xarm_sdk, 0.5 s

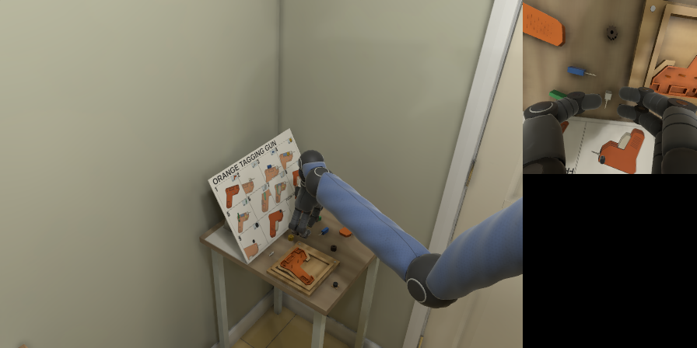R 648 -772 44, 0 1 -100, 25 97 0, 24, tips 0 -24 158, 15 23 160, -15 22 160. Base. Camera 372 378 1056, 30 -78 -56, -94 -35 -1
arm.set_servo_cartesian([647.8, -772.1, 43.9, 179.7, -0.2, 165.7])
arm.set_gripper_position(133)
arm.move_thumb(0.0, -23.7, 158.3)
arm.move_index(15.2, 22.7, 159.7)
arm.move_middle(-15.2, 22.4, 160.2)
base.move(0.0, 0.0, 0.0)

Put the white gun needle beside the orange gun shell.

arm.set_servo_cartesian([649.1, -774.1, 21.6, 179.7, -0.2, 165.7])
arm.move_thumb(0.0, -24.2, 158.3)
arm.move_index(15.2, 22.9, 159.7)
arm.move_middle(-15.2, 22.2, 159.6)
